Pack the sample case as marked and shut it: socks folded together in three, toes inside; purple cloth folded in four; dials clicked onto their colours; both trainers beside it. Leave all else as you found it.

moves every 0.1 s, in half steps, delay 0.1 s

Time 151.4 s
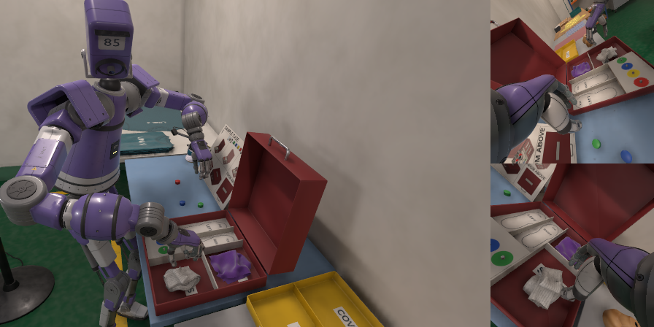C527 R474677425500600500583500556050t515515624i523579626m507579625r490540566e383618402 L471658529500600500439500579034t515478624i524429625m507428625r490460566e449613623

R503524512496494506500t500511500i500489500m500489500
R504530514494494507500t500511500i500488500m500488500
R505530513494494507500t500510500i500488500m500488500
R504532516494494507500t500509500i500494500m500495500
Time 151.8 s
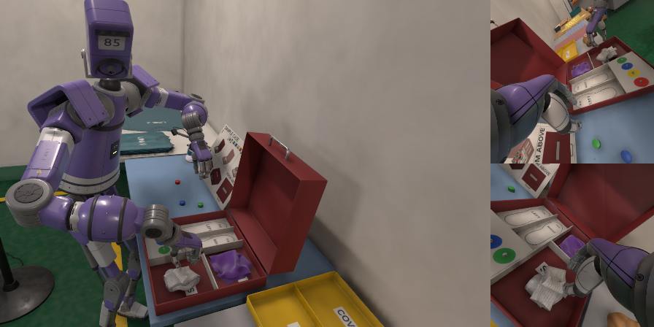C527 R474683427496600497580505559024t515526624i523566626m507566626r490540566e386622404 L471658529500600500439500579034t515478624i524429625m507428625r490460566e449613623

R504532516494492507500t500502501i500496500m500495500
R504530514494492507500t499503500m500498500
R504532514494494507500t500502499i500497499m500497499
R503526507495496504500t500509497i500495498m500495498r500500498
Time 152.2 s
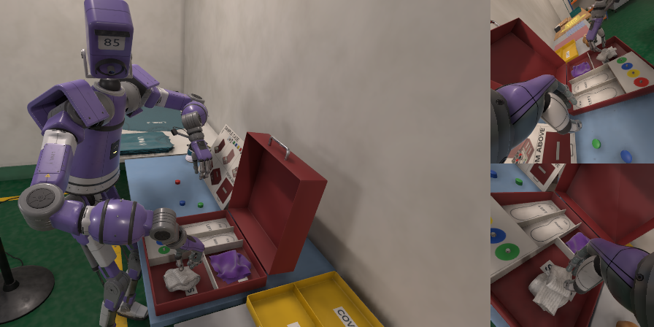C527 R475689430491599492577512563015t515531624i523561625m507561625r490540566e391626407 L471658529500600500439500579034t515478624i524429625m507428625r490460566e449613623

R502522506t500501500i501500500m499500500r500500501
R501520502i500502501m500502501r500500501
R499518503r500500501
R500516500
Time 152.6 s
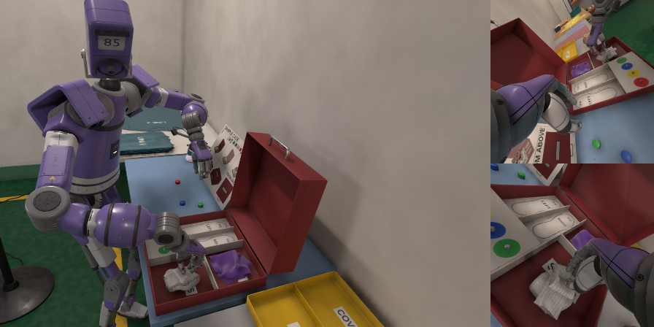C527 R475694431490599491576513564013t515533624i524561626m506561625r490540566e392628408 L471658529500600500439500579034t515478624i524429625m507428625r490460566e449613623

R500516500
hold
R500504500
hold
